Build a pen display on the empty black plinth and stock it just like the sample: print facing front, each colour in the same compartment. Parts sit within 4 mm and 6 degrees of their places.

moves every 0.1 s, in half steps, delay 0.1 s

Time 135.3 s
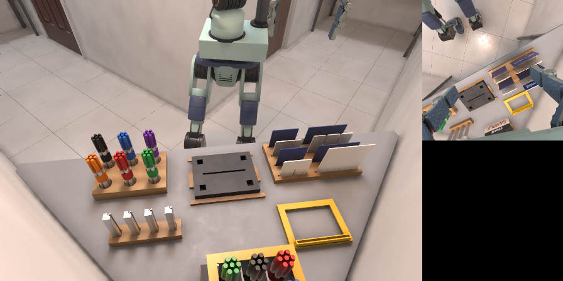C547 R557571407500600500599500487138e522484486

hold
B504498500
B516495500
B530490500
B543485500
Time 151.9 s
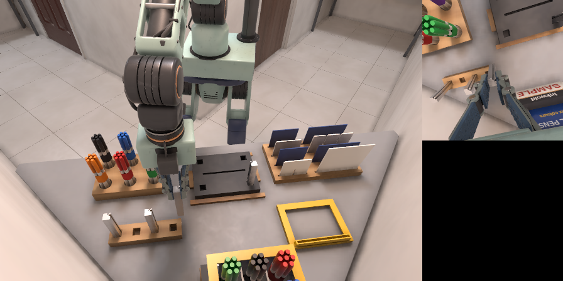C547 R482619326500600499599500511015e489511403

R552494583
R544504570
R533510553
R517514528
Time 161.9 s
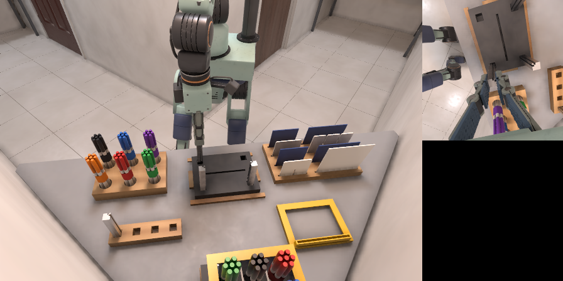C547 R491622367500600500512500401015e503491430

hold
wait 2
R500504500
R500510498
R500512498
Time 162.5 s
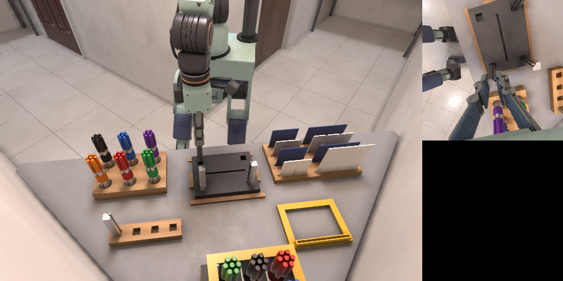C547 R491622367500600500512500401015e504491430

R500512500
R500516502
R500524500
R500522500
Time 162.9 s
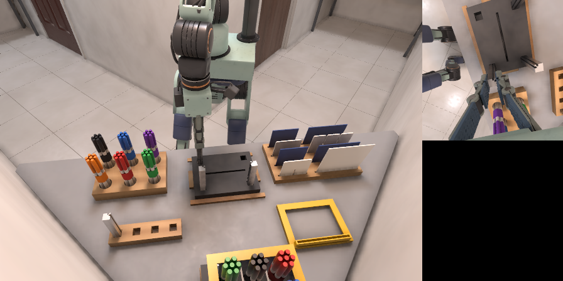C547 R491625367500600500512500401015e504492428

R500516500
hold
hold
R500502500500500500513
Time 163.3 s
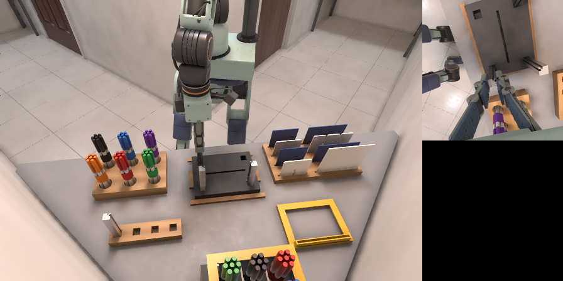C547 R491629367500600500512500401015e504494425

hold
hold
hold
R500498500
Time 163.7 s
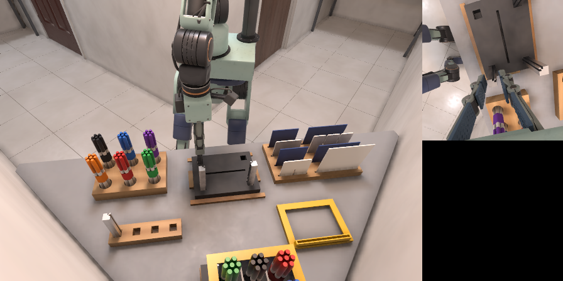C547 R491629367500600500512500401028e504494425

R500488500
R500476500
R500456500
R498442498
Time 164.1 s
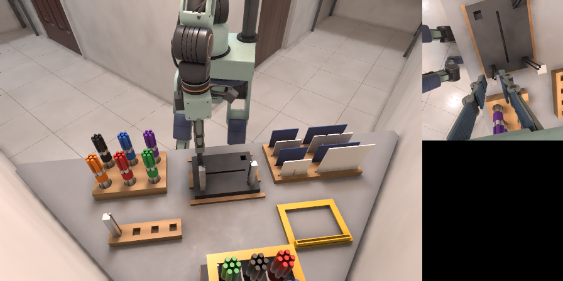C547 R491626367500600499512500401028e504493427

R490438489
R480444477
R463458458
R448474440
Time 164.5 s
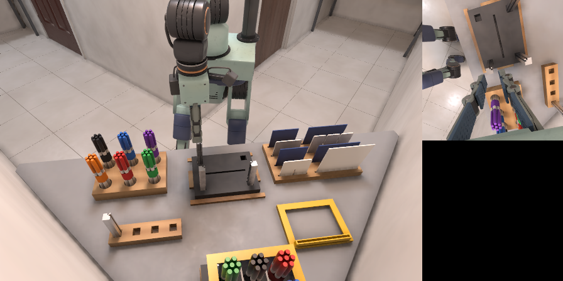C547 R489614365500600499512499401028e503490433

R438492429
R433502426
R433506424
R433508424
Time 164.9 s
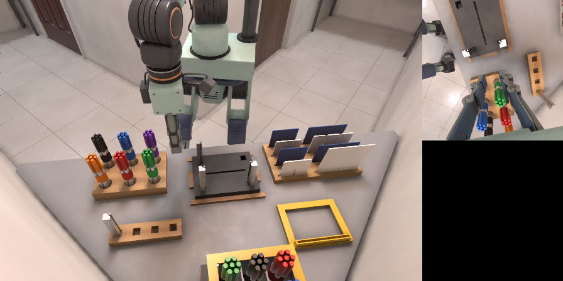C547 R476610351500600500512500401028e499495422

R432508422
R433508424
R433508424
R435508426
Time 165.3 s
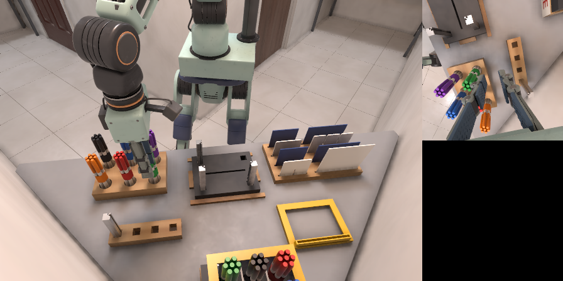C547 R463612336500600501512500401028e493506407

R435510424
R438514429
R448522442
R465528459
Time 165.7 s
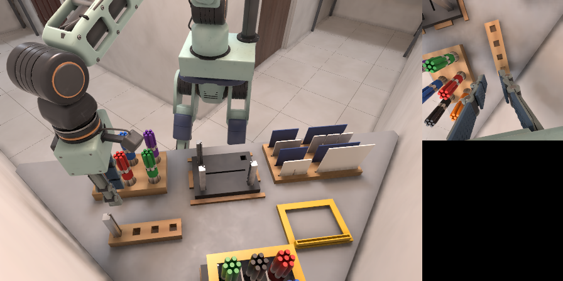C547 R447614318500600501512501401028e483522394

R482526479
R492524489
R497514496
hold
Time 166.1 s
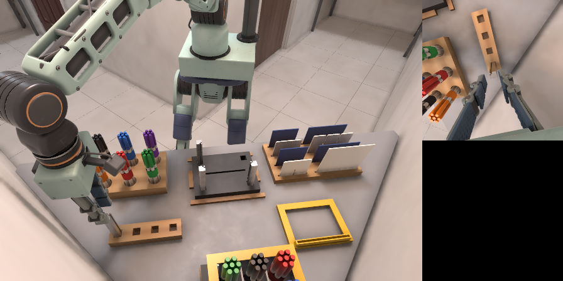C547 R442620312500600500512500401028e479531390

hold
R500508500
R500522500500502500500
R500534502
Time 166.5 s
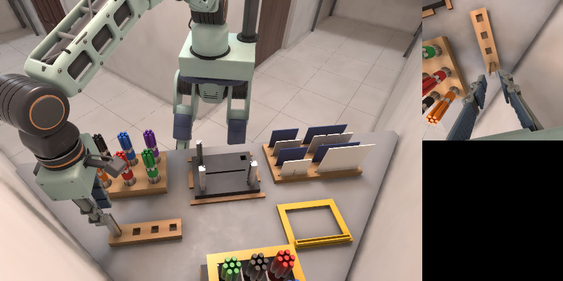C547 R442621312500600500512500401028e479531390

R500538500
R500528500
R500518500
hold
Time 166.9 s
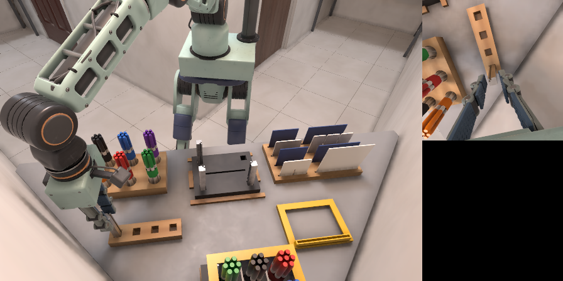C547 R442628312500600500511500401028e479534388

R500502500
hold
R498500500500500500472
hold
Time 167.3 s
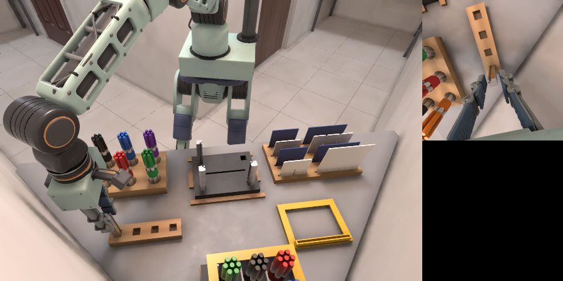C547 R442629312500600500511500401028e479534388

R500500500
hold
hold
hold
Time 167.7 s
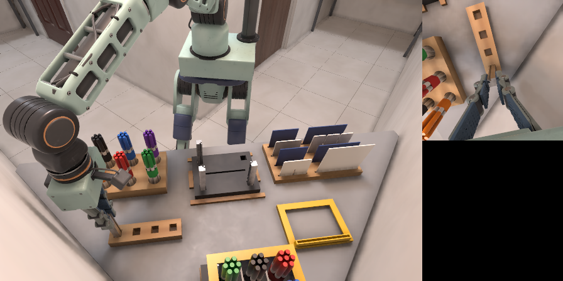C547 R442629312500600500511500401015e479534388

R500494500
R500484500
R500470500
R500460502500498500500
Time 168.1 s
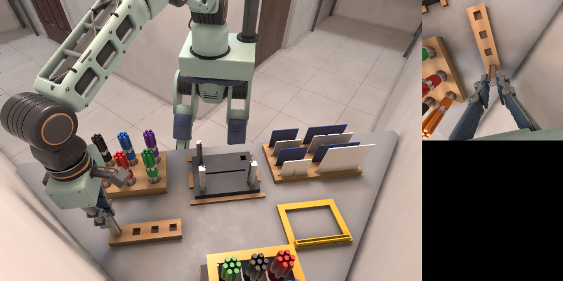C547 R442627312500600500511500401015e479533389

R509458507500490500500
R523462515500478500500
R532470521500468500500
R534476525502464500500
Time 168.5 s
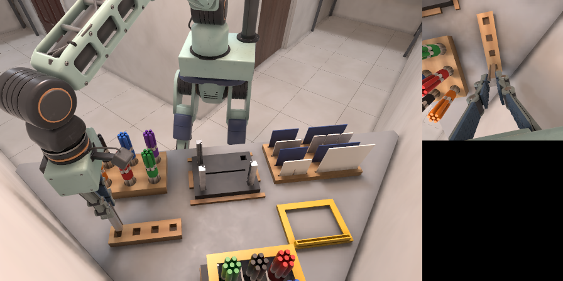C547 R445618315500600499523499403015e481527392

R534480525502462500500
R534484525502462500500
R533484525500464500500
R534484525500462498500
